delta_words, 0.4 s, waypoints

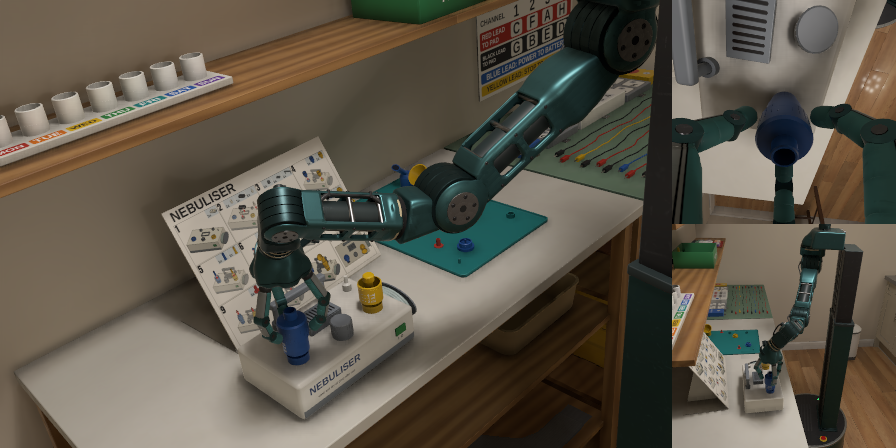R -161 676 953, 0 100 0, 39 0 -92, 56, tips 0 -37 152, 31 18 152, -32 18 152. Base. Camera 827, -6 47 88, 99 13 0

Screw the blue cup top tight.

R right 1 ccw 48 close 5t500503500i497499500m503499500 B500500500
